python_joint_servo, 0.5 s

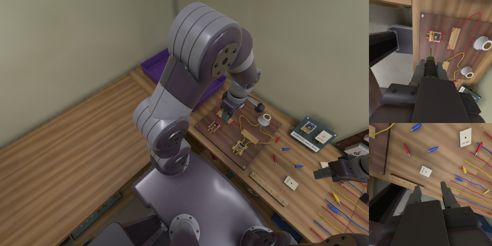R joints 9 14 22 103 0 41 -45, 422 -250 172, 1 -1 -100, 59 -81 1, 52. L joints -5 0 25 115 1 40 91, 360 160 195, 0 -1 -100, 100 -6 0, 30. Torso joints 706. Base. Camera -12 46 749, 34 34 -88, 71 -70 0
right.servo_j([0.164, 0.246, 0.379, 1.797, -0.006, 0.709, -0.786])
right.gripper.move(0.052)
left.servo_j([-0.091, -0.001, 0.440, 2.000, 0.011, 0.705, 1.594])
left.gripper.move(0.030)
torso.move(0.706)
base.move(0.000, 0.000, 0.000)

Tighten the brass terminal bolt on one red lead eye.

left.servo_j([-0.112, -0.003, 0.440, 2.002, 0.002, 0.700, 2.274])
left.gripper.move(0.021)
